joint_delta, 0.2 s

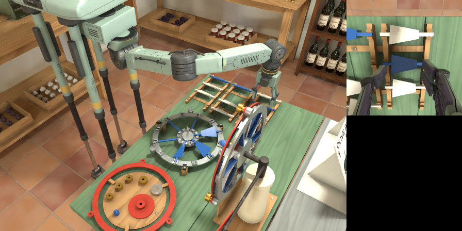R joints 15 105 -99 72 -73 86 -31, 801 227 66, 0 0 -100, 100 -4 0, 72. Torso joints 619. Base. Camera 1052 -776 907, -44 58 -69, 82 56 -5

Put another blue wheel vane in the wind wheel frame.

R502489493506491488503500
